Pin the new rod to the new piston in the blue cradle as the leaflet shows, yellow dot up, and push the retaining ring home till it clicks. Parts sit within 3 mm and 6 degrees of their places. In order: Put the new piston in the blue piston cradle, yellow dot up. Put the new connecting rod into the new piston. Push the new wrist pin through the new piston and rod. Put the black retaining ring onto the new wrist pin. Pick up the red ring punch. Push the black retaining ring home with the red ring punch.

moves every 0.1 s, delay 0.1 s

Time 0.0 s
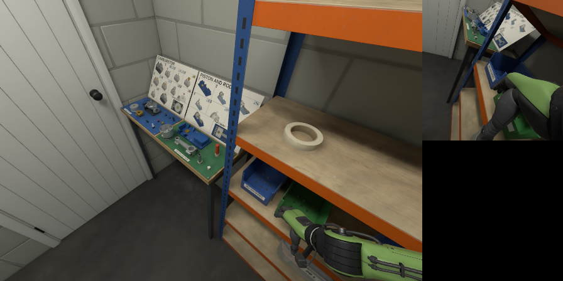C544 R560657299500600500485500599096t515488623i521606624m504606625r487607622e622575241

hold
R499501498500498499500
R498502494499496498500
R496504490500492497500
R495505487500487495500
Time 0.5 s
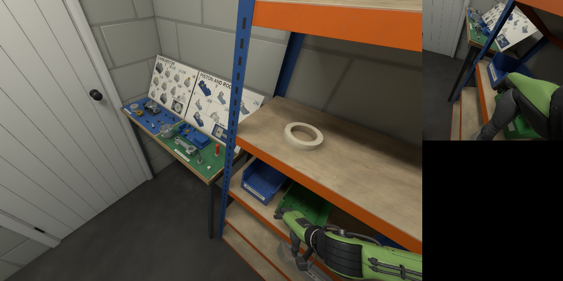C544 R560657297502600500481501598096t515488623i521606624m504606625r487607622e622575240

R494505488502484493500
R492503493506483492500
R490500501509485492500
R490498510512487491500
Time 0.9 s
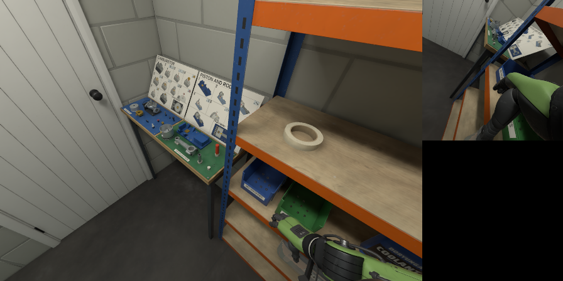C544 R557659293512599507459498591096t515488623i521606624m504606625r487607622e619582230

R489495517514489490500
R487494522515491490500
R485493524514492490500
R485492524513492490500
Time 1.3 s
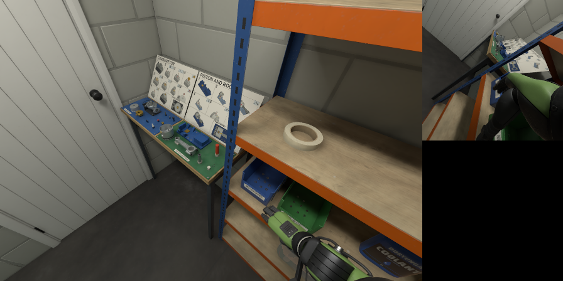C544 R553657302523593529445488582096t515488623i521606624m504606625r487607622e607601215

R484491523512492489500
R483491522512492488500
R483491521511492486500
R482489519510491485500
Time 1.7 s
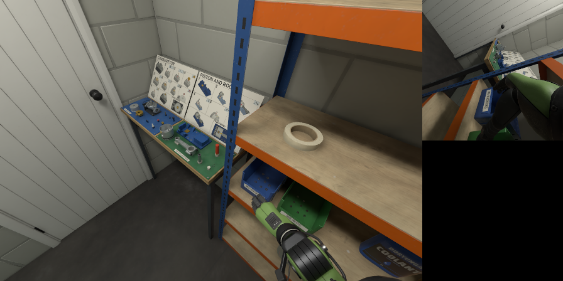C544 R546652312533581548433484573096t515488623i521606624m504606625r487607622e586621209

R481487517509491485500
R481484516508491484500
R482482514507492485500
R483482512506493486500
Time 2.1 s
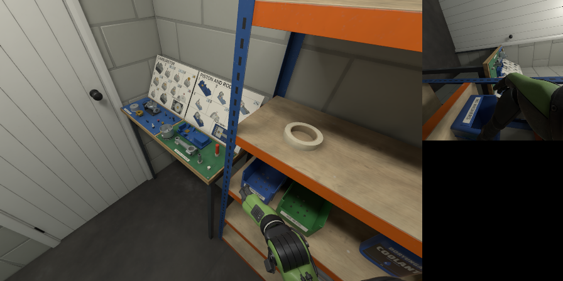C544 R538646321543565563422492562096t515488623i521606624m504606625r487607622e562633210

R487486509504494489500
R492491505503496493500
R496495502
hold
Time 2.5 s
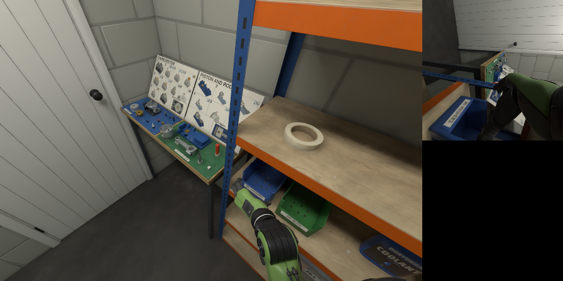C544 R534640324546555569417500556096t515488623i521606624m504606625r487607622e546637212

hold
hold
B500500503
B500500511
B500500522
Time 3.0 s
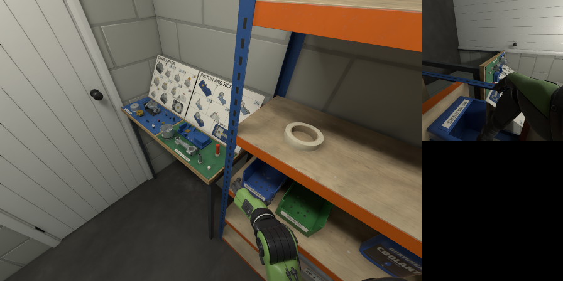C544 R534640324546555570417500556096t515488623i521606624m504606625r487607622e545637212

B500500533
B500500543
R499500500 B500500552
R499500500 B500500559
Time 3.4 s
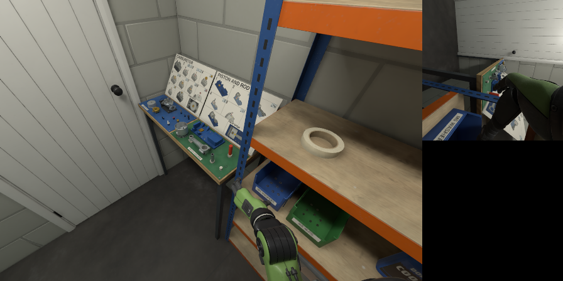C544 R534640324546555569417500556096t515488623i521606624m504606625r487607622e545637212

B500500566
B500500572
B500500577
R499500500 B500500579
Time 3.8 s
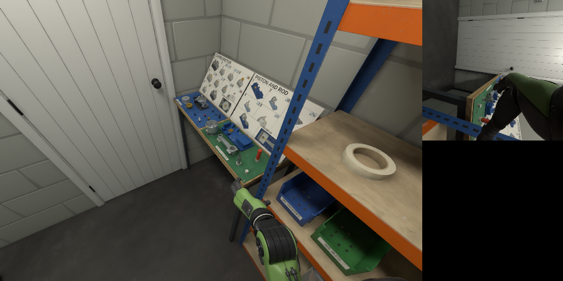C544 R533640324546555569417500556096t515488623i521606624m504606625r487607622e544637211

B500500580
B500500580
B500500578
B500500575
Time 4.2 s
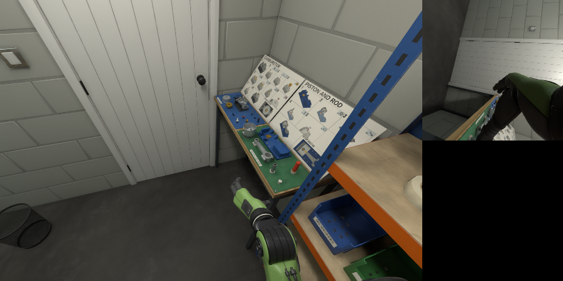C544 R533640324546555569417500556096t515488623i521606624m504606625r487607622e544637211

B500500570
B500500564
B500500557
B500500548
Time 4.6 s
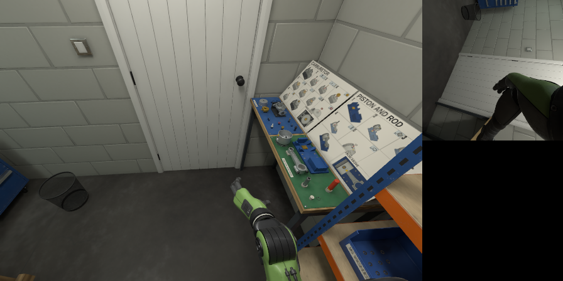C544 R533640324546555569417500556096t515488623i521606624m504606625r487607622e544637211

R501500500 B500500538
B500500528
B500500518
B500500508
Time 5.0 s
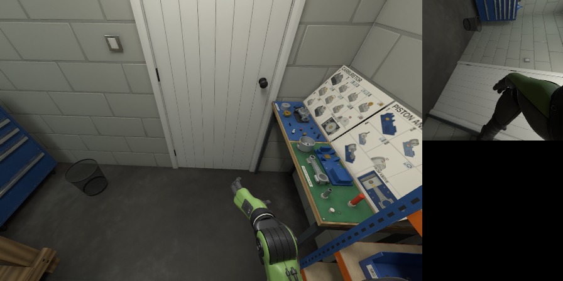C544 R533640324546555569417500556096t515488623i521606624m504606625r487607622e545637212

B504500507
B511500516
R500500501 B519500529
R499501503 B526501541
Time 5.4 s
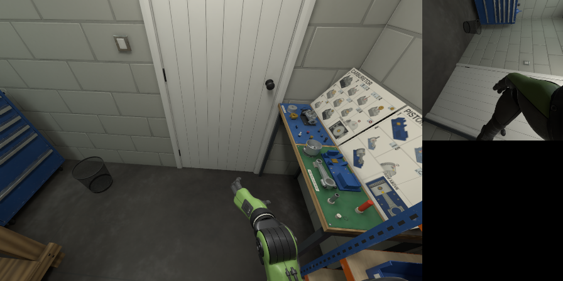C543 R533640324546555570417500556096t515488623i521606624m504606625r487607622e544637212

B533502552
B538502560
B543502566
R499500501 B547503572
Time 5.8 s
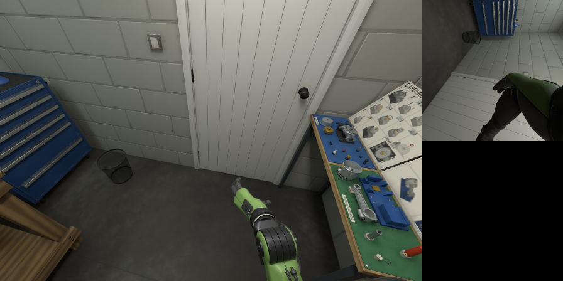C544 R533640324546555570417500556096t515488623i521606624m504606625r487607622e544637209

B549503577
B549504578
B549504577
B548504573
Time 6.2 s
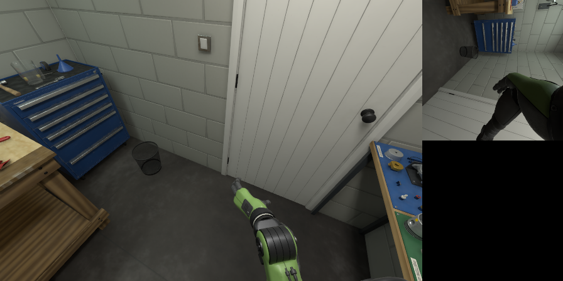C544 R533640324546555569417500556096t515488623i521606624m504606625r487607622e544637208

B545503568
B541503563
B536502556
B530502546
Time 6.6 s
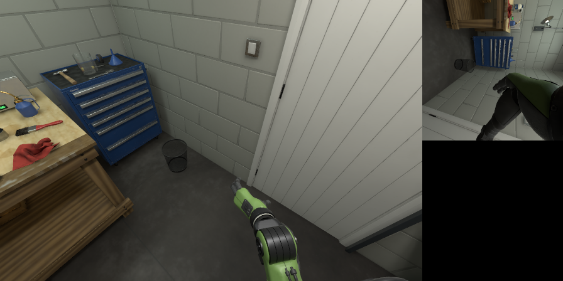C544 R533640324546555569417500556096t515488623i521606624m504606625r487607622e544637209

B524501536
B516501524
R501499498 B508501512
B502501502
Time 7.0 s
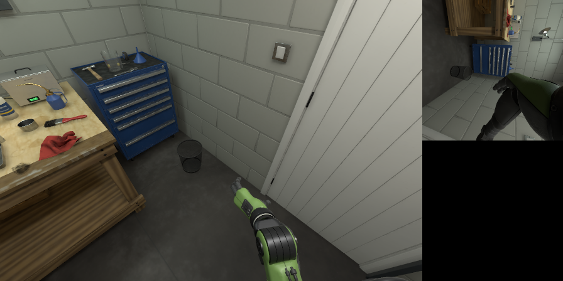C544 R533640324546555569417500556096t515488623i521606624m504606625r487607622e544637211

R501499497 B501501494
B503501488
B505500481
B507500474
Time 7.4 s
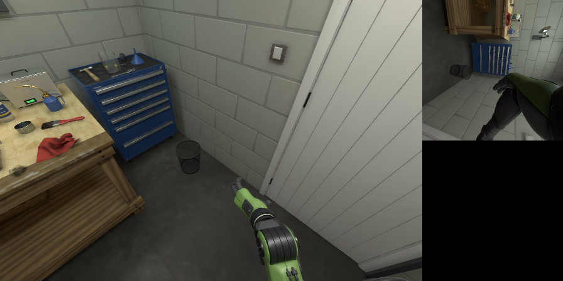C544 R534640324546555570417500556096t515488623i521606624m504606625r487607622e545637213

B508500468
R501500499 B510500462
B511500455
B513500449
